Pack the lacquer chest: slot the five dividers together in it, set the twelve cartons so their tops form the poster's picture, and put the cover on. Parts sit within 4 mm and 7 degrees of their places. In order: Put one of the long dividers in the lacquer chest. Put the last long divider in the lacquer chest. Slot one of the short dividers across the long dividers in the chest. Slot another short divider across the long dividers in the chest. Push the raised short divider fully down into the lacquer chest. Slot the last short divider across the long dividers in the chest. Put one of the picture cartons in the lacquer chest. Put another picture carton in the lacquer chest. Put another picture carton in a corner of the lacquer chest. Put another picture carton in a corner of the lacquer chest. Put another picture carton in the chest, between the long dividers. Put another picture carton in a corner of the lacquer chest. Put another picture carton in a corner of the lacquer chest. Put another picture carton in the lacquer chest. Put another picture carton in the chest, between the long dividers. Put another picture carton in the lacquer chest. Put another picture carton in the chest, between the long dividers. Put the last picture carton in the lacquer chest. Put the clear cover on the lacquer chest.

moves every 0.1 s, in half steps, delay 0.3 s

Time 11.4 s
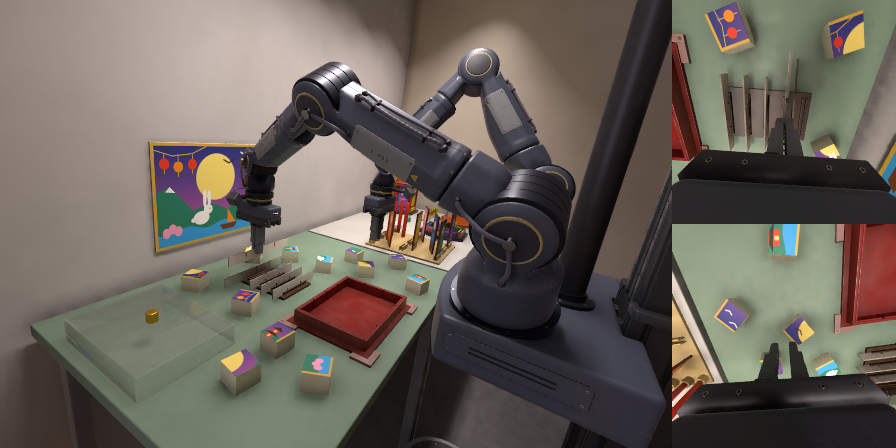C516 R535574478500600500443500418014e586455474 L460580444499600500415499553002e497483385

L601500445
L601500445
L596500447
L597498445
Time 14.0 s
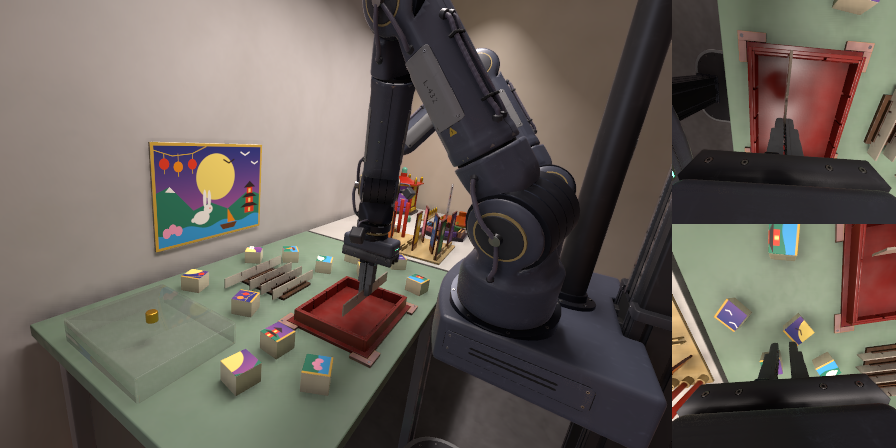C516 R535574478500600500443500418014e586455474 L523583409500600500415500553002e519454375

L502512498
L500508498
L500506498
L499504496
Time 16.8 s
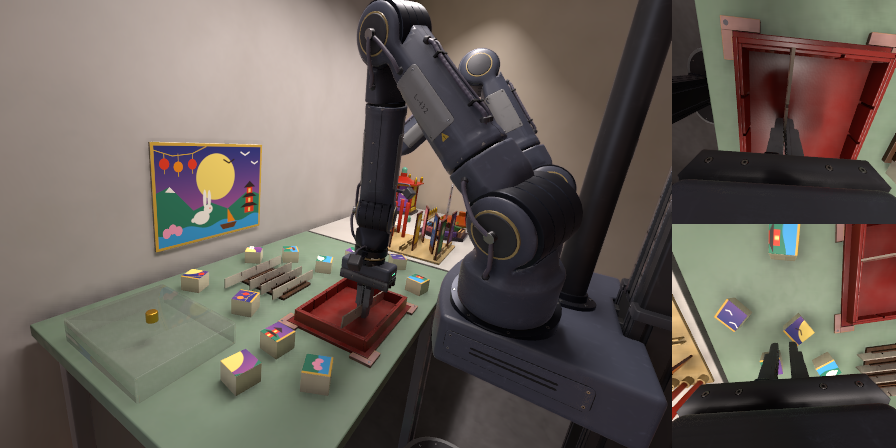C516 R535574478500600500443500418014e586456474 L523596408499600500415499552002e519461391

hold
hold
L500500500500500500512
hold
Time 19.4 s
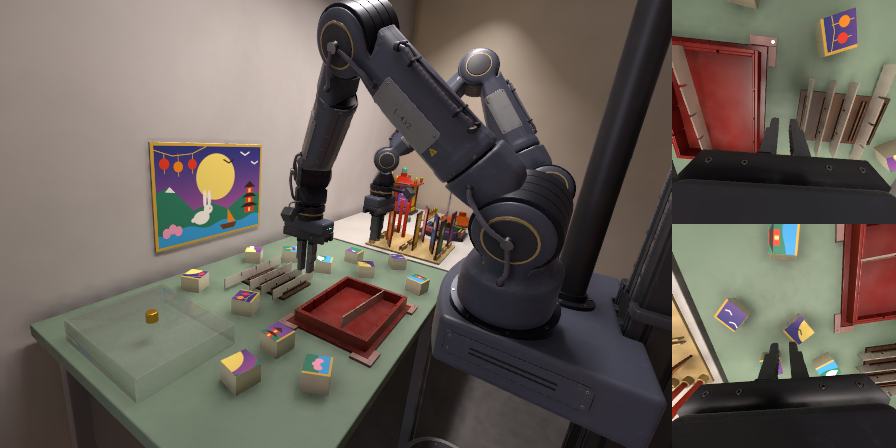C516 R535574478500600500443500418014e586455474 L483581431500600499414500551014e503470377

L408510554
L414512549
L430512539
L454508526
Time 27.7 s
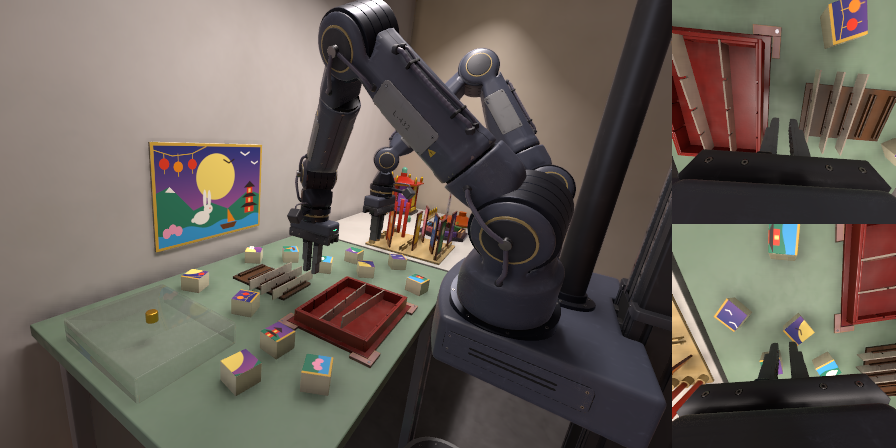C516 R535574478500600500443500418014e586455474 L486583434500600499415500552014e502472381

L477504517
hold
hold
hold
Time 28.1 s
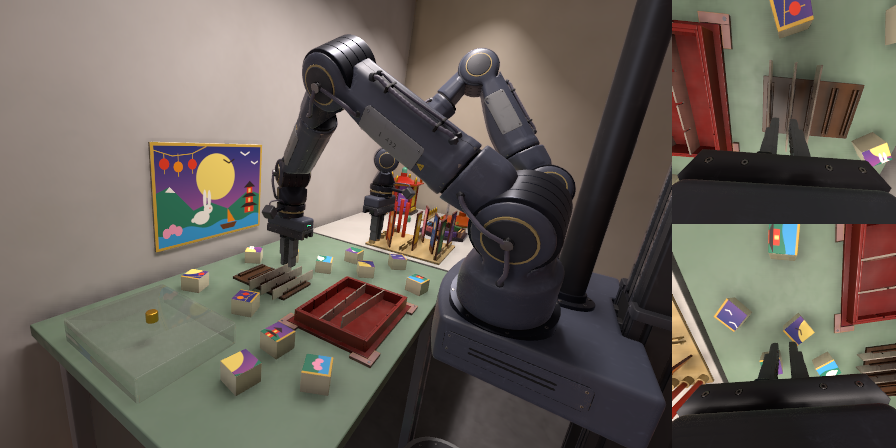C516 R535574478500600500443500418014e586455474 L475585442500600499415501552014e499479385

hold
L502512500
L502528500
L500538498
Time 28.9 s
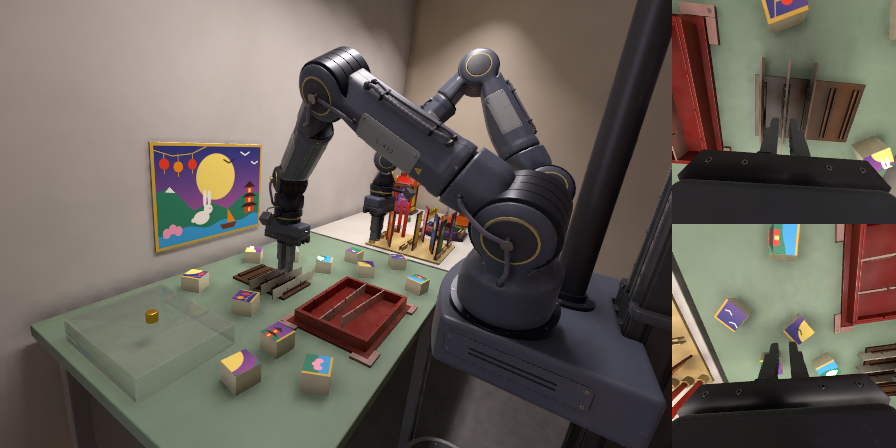C516 R535574478500600500443500418014e586455474 L474591443500600499415500552014e497484388

L502502498
hold
L502498498
L502488498
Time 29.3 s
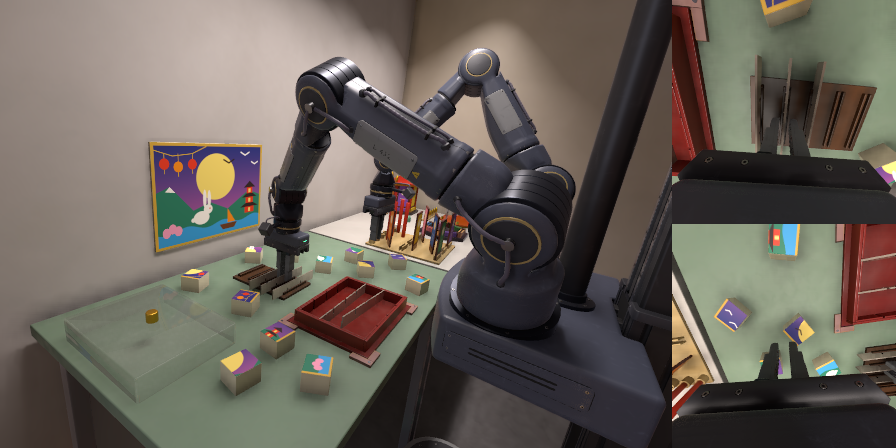C516 R535574478500600500443500418014e586455474 L474595443500600500415500552002e497485388

L502476498
L506454497500494500500
L516438490500486500500
L533438478498466500500
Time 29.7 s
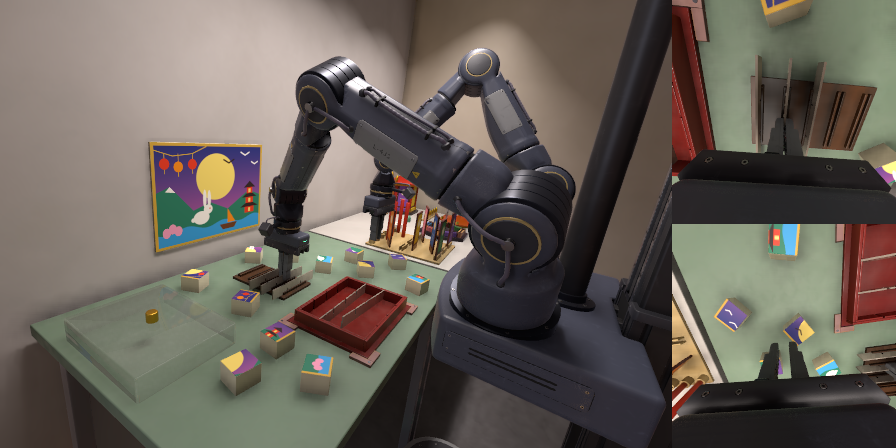C516 R535574478500600500443500418014e586455474 L474594443500600500415500552002e497484387

L553448467498448500500
L571466455500430500500
L580484449500420500500
L586494445500412500500
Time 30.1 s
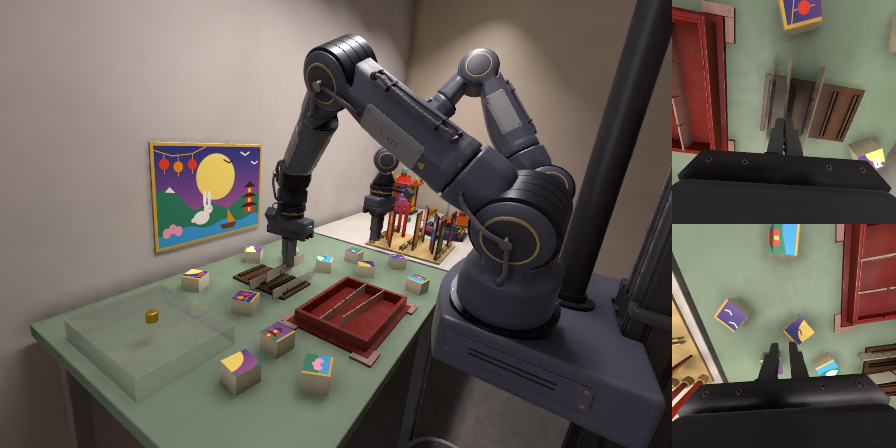C516 R535574478500600500443500418014e586455474 L479583440500600500407500536002e503472383

L586500445500410500500
L584504445500412500500
L587508443498412498500
L580510449498420498500
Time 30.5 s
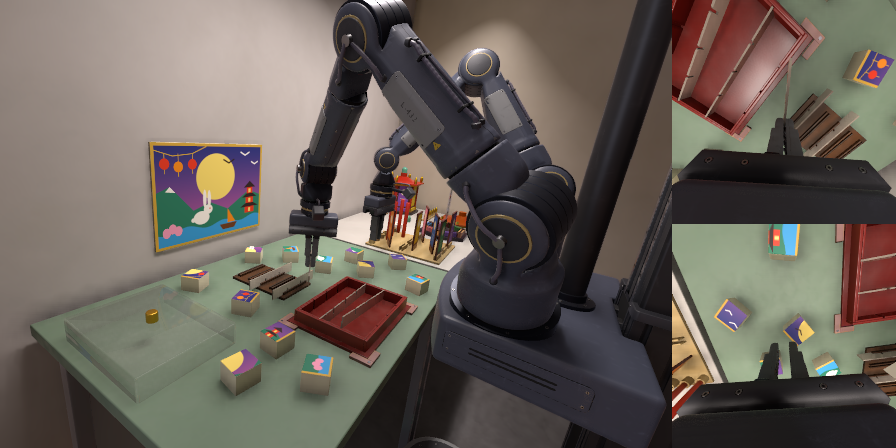C516 R535574478500600500443500418014e586456474 L495580430499600500402499480002e514460382

L571510453500428500500
L551508467500446500500
L531506480500466500500
L516502490
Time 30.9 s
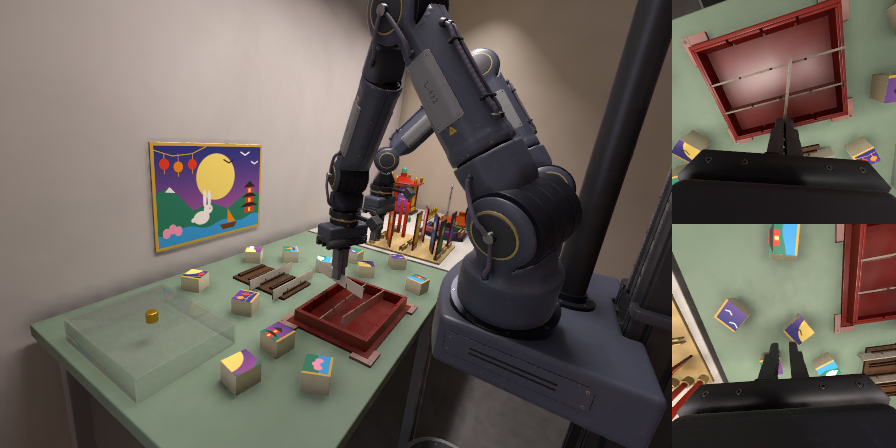C516 R535574478500600500443500418014e586456474 L512582419500600500431500428002e525453384

L505500497500496500500
hold
hold
L502512500502500502504
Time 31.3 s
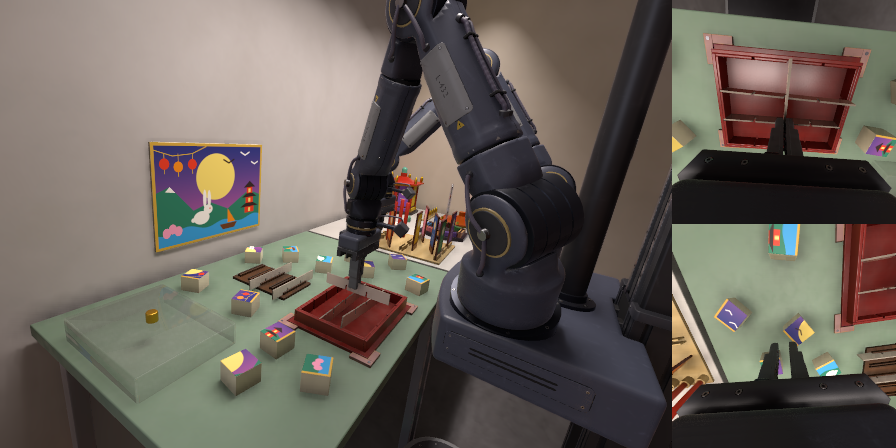C516 R535574478500600500443500418014e586456474 L517583415500600500448500415002e528452385

L502524500503500505500
L502526500503500505500
L500518500
L500512498
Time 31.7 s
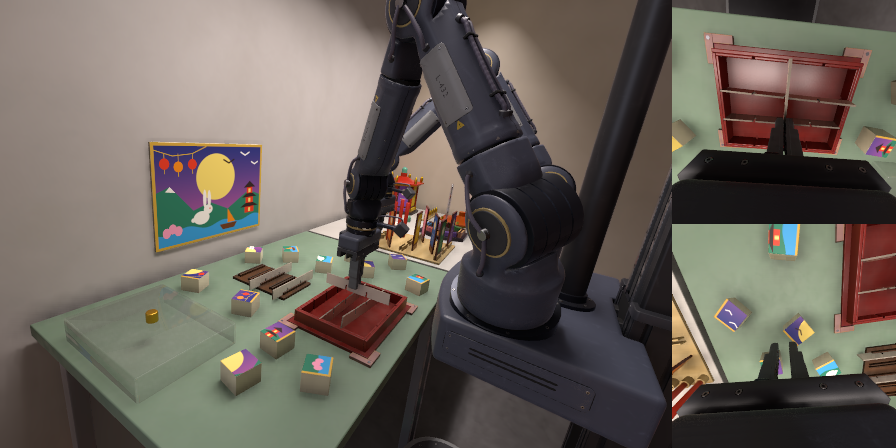C516 R535574478500600500443500418014e586456474 L517584415499600500448500415002e528453386

L500508498
L503506496
L505506497
L505510497498500498500
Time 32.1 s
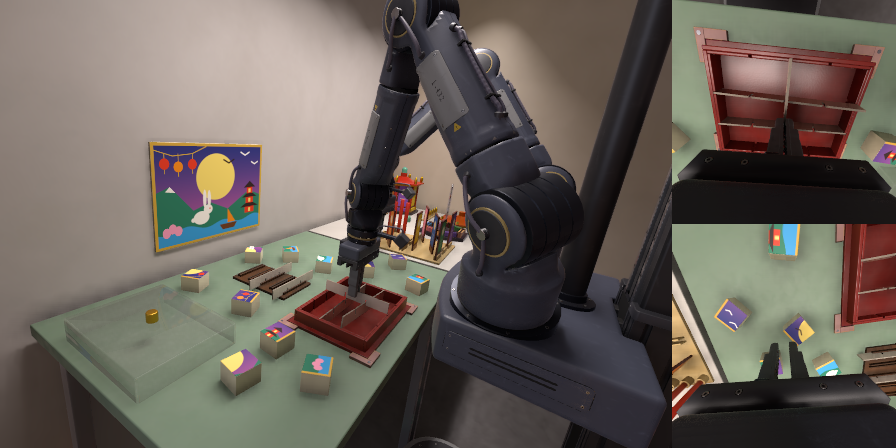C516 R535574478500600500443500418014e586456474 L517588415498600502448500414002e528455391

L502514498
L500518500498500498500
L500526500
L502532498
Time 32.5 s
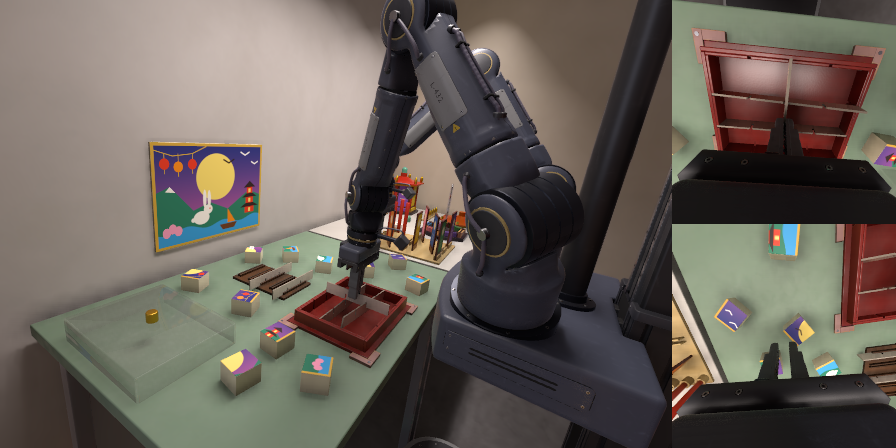C516 R535574478500600500443500418014e586456474 L518589415499600501448500414002e526457392

L502530498502500502504
L502528498500500500500
hold
hold
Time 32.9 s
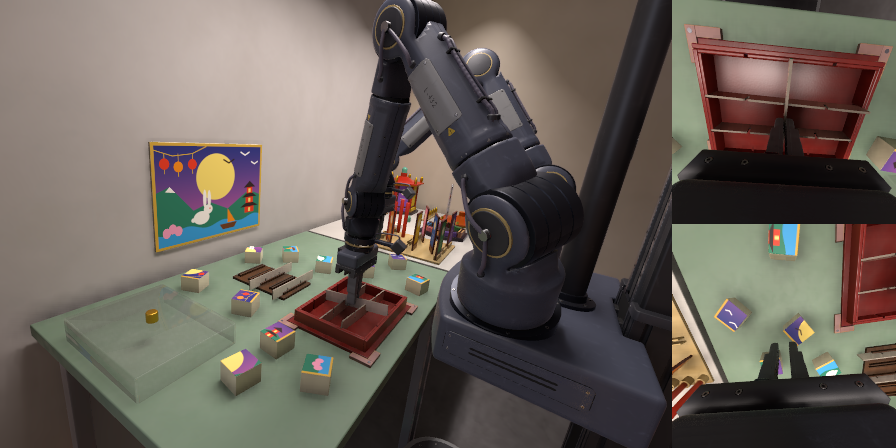C516 R535574478500600500443500418014e586456474 L517593415499600501448500415003e525460396

hold
hold
hold
L502514498
L502518498
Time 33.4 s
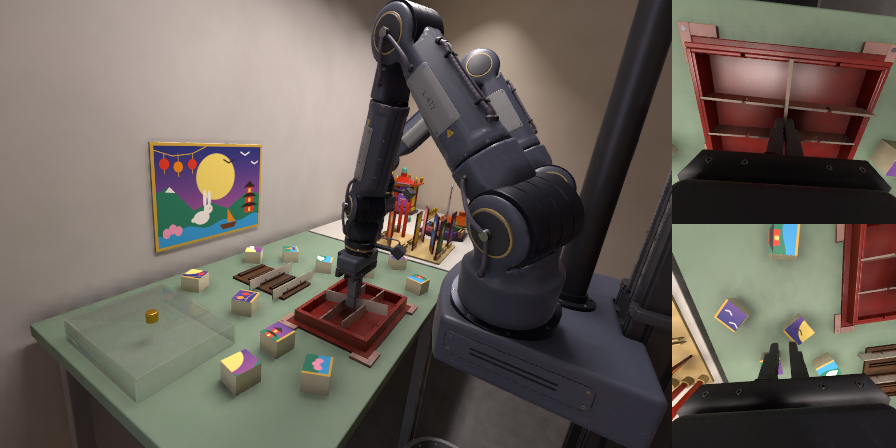C516 R535574478500600500443500418014e586456474 L517595415499600500448500415002e524460396

L502520498
L502522498
hold
L502514498
L502508498
L502502498
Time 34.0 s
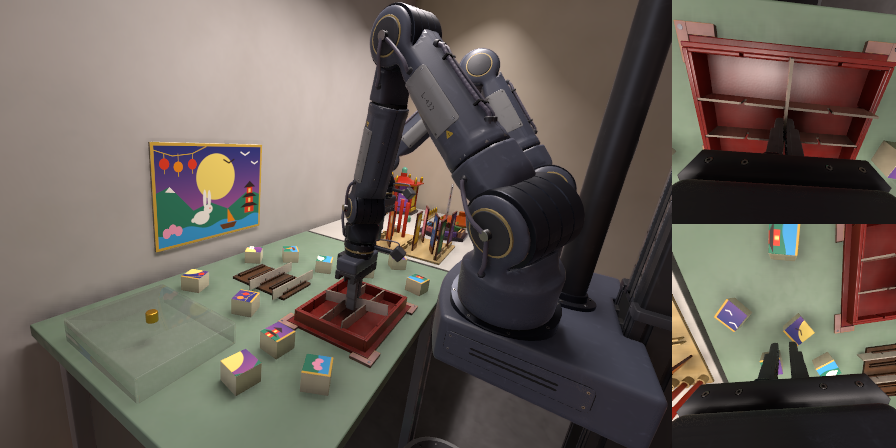C516 R535574478500600500443500418014e586456474 L517596415499600500448500415003e524461397

L502500498
hold
hold
L502500498500500500512
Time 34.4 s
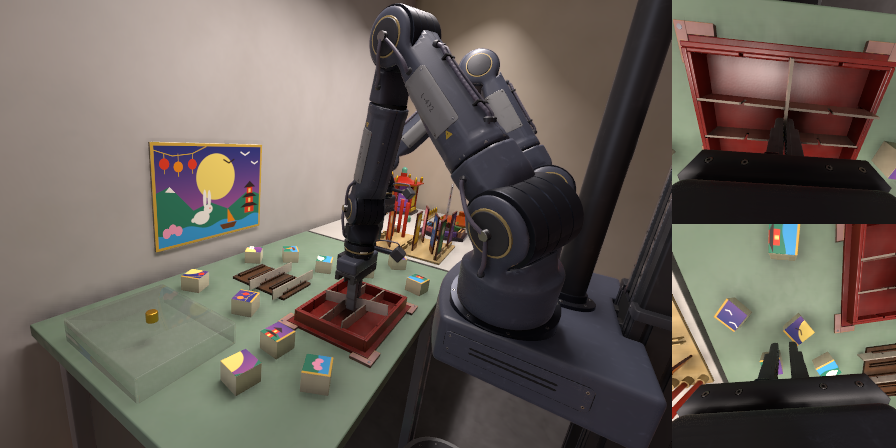C516 R535574478500600500443500418014e586456474 L517596415499600500448500415002e524461397

hold
hold
hold
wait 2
L500494500
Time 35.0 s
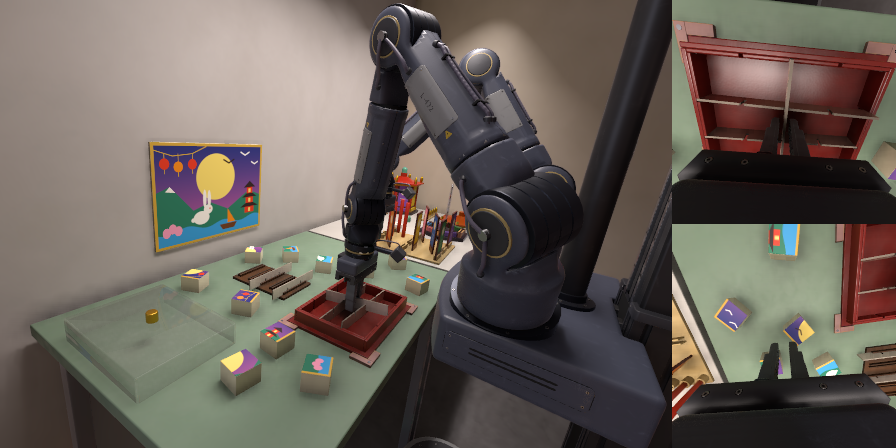C516 R535574478500600500443500418014e586455474 L518596415499600500448500415014e524461397

L500484500
L498468500500504500500
L495450503500510500500e499470449
L482442512500524500500e492472440
L467452522500542500500
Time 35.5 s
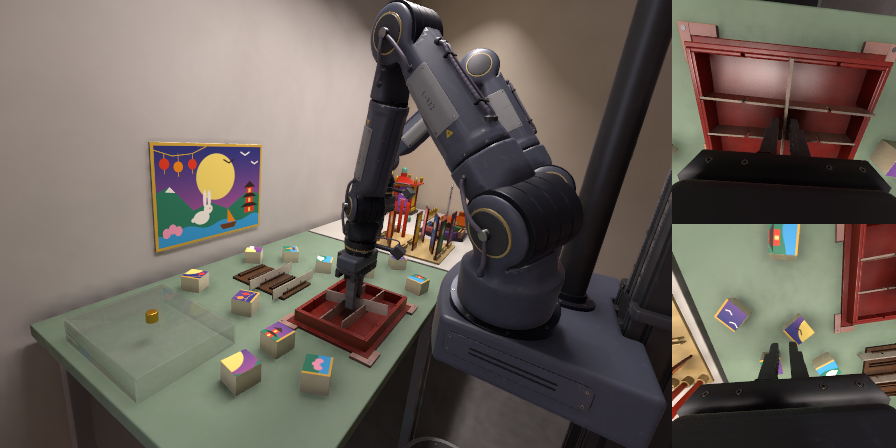C516 R535574478500600500443500418014e586455474 L517593415500600500447500415014e525459394

L451468532500562500500
L440484538500576500500
L434494541500584500500
L433500543500586500500
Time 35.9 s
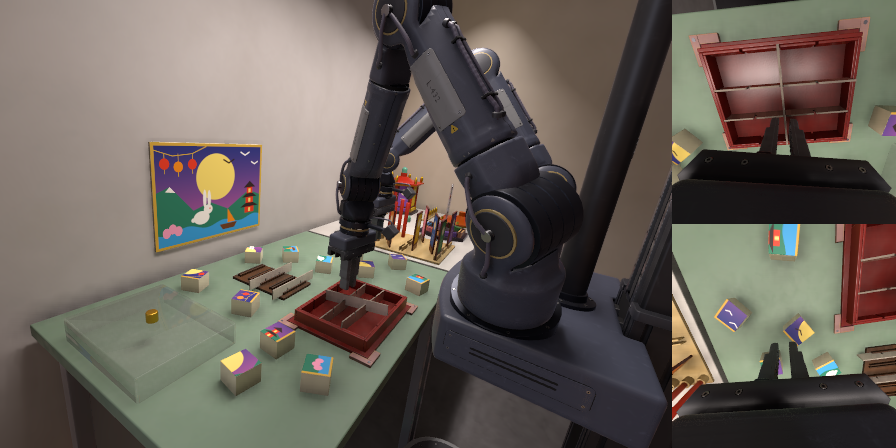C516 R535574478500600500443500418014e586455474 L511583420500600500426500433014e521456384

L435504543500586500500
L433506545500588500500
L436508541500584500500
L440508538500578500500
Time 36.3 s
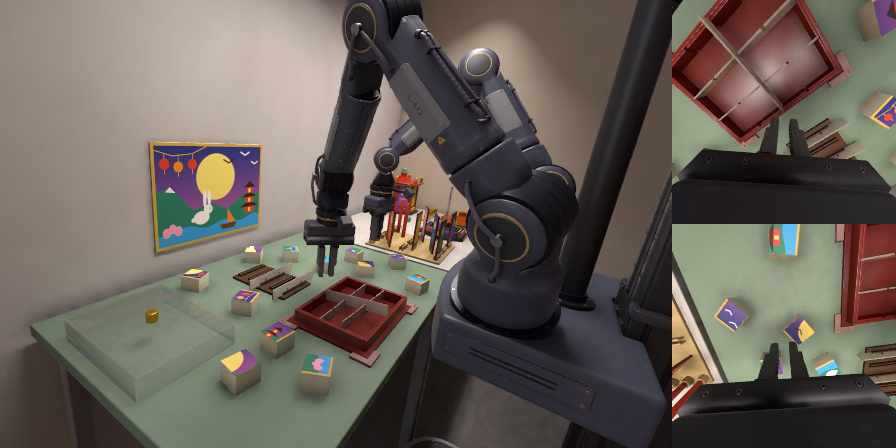C516 R535574478500600500443500418014e586455474 L497583429500600500401500489014e510464381

L453508530502562502500
L467506522502544502500
L482502512502524500500
L495500505500510500500
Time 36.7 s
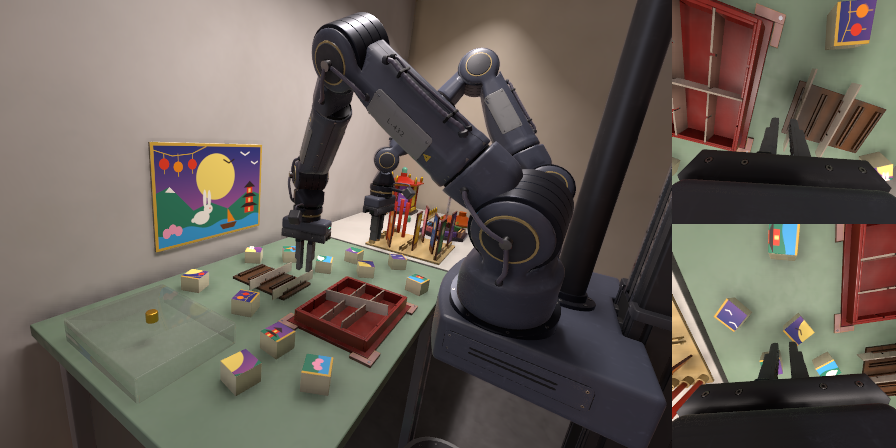C516 R535574478500600500443500418014e586455474 L484585437500600500409500542014e501473381

hold
hold
hold
hold
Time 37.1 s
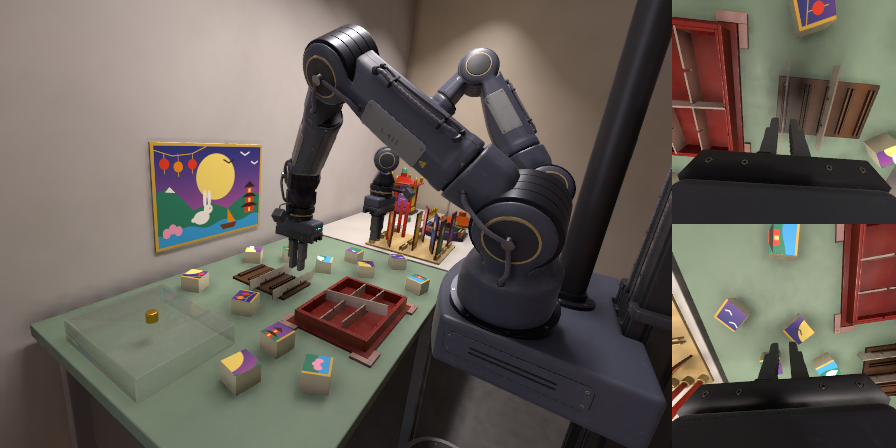C516 R535574478500600500443500418014e586455474 L482585439500600500414500552014e500476382

L500514498
L500530498
L500540498
L502538498
L502530498
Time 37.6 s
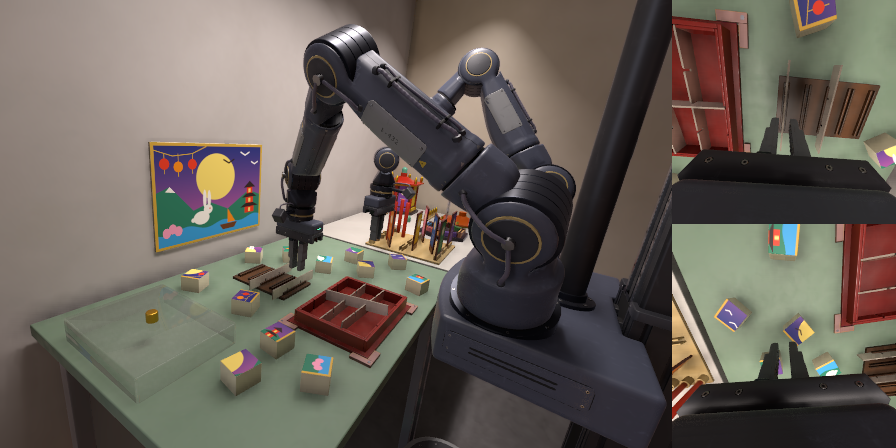C516 R535574478500600500443500418014e586455474 L482586439500600500414500552014e500476382

L502520498500502500486
hold
hold
hold
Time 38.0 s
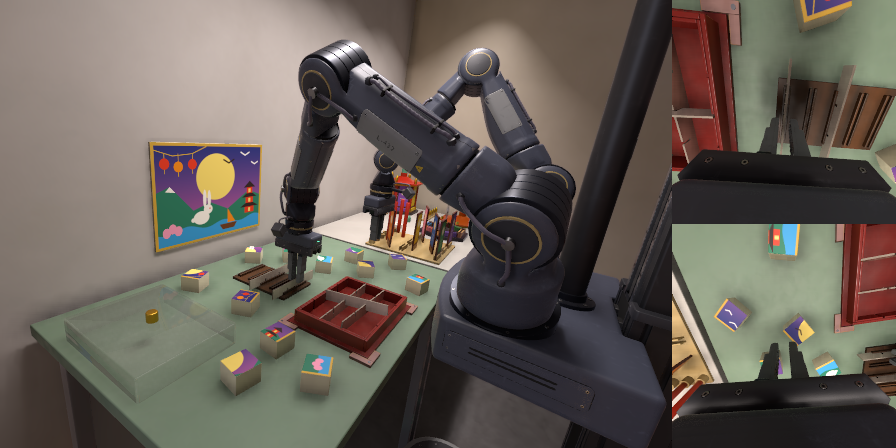C516 R535574478500600500443500418014e586455474 L482594439500600500414500552014e498481385

hold
hold
hold
L500490498
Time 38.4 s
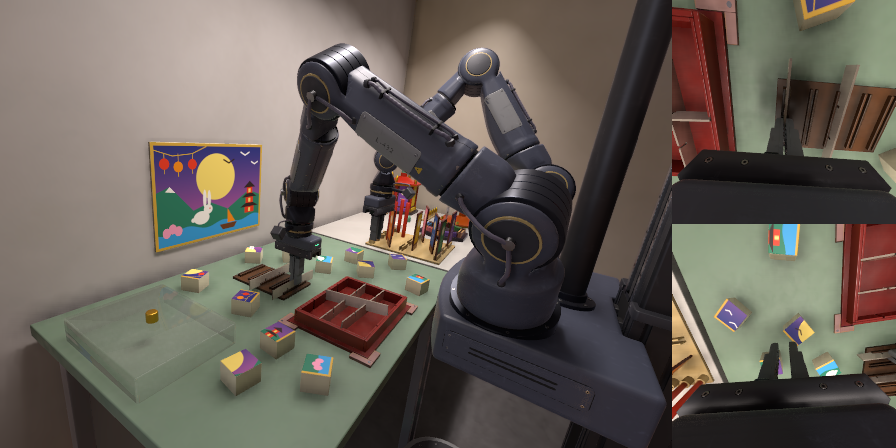C516 R535574478500600500443500418014e586455474 L482595439500600500415500552002e497481385

L502476498500498502500
R500498498500502500500 L505456495500494502500
R495500495500504500500 L512440488500486500500
R480502487500514500500 L522438473500466500500
R460506480500526500500 L536450459500448500500
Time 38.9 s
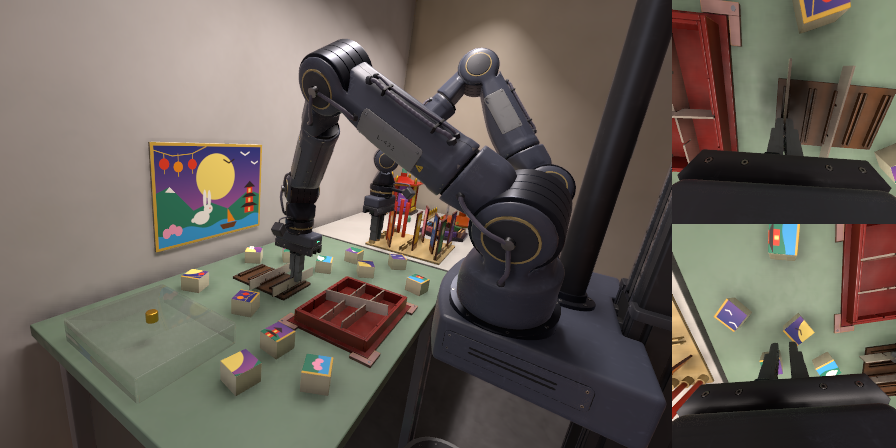C516 R535574478500600500443500418014e586455474 L482592438499600500414500552001e498480384

R436510469500542500500 L546468446500430500500
R416514462500554500500 L553486437500420498500
R405514456500560500500 L558496433500414498500
R401514454500564500500 L558500433500412500500
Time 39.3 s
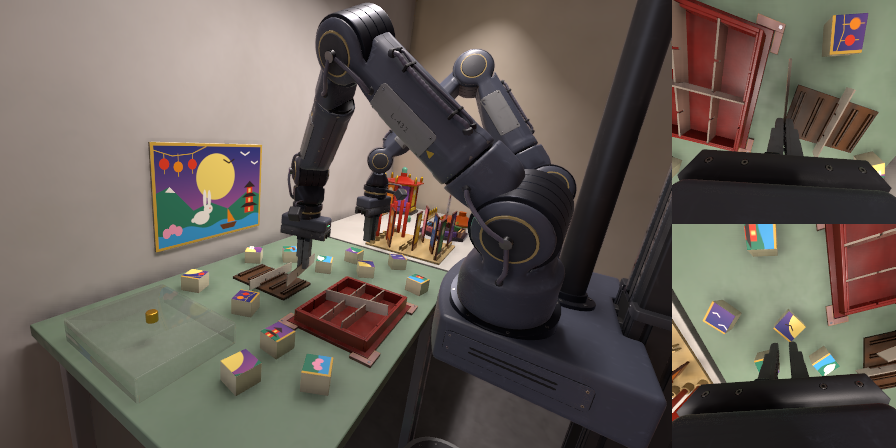C516 R527575474500600500428500430014e579458471 L488580430499600500402499518001e506466378

R403514454502564500500 L558502435500412500500
R401516454502564502500 L558506433500412500500
R401516454500564502500 L553508437498418500500
R401516456500564502500 L548510444498428500500
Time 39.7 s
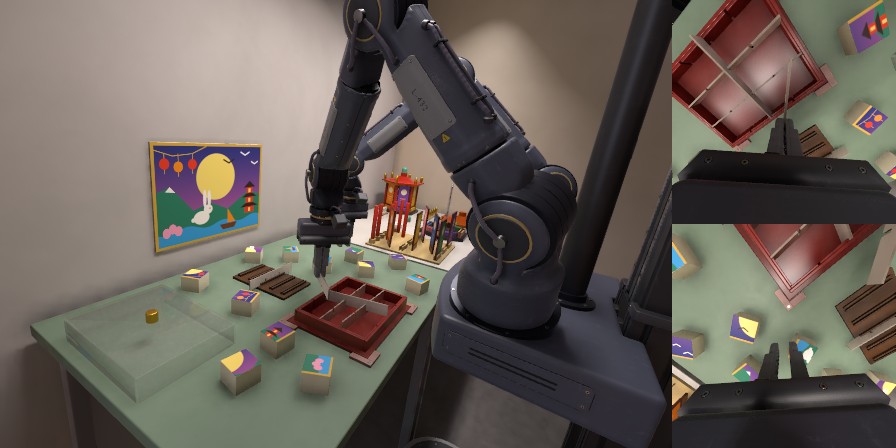C516 R506578465501600500405501468014e564466460 L500580417499600500410500457001e515457375

R403516458500562502500 L536508461500448500500
R401516456500564502500 L524504473500466500500
R409512461500558502500 L512500490500484500500
R420510465500552502500 L505500497
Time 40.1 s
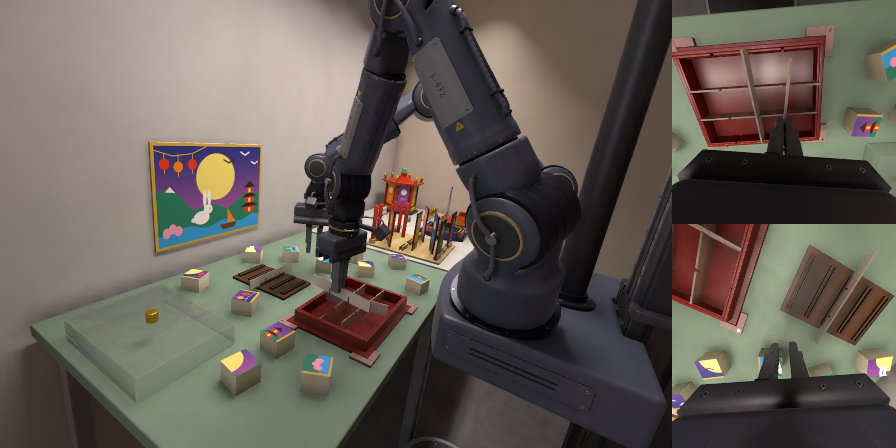C516 R485582456500600500401500513014e551480449 L509582405499600500442500419001e522452376

R443508476500538502500
R466504485500524502500
R485500494 L502498500500500500500
hold
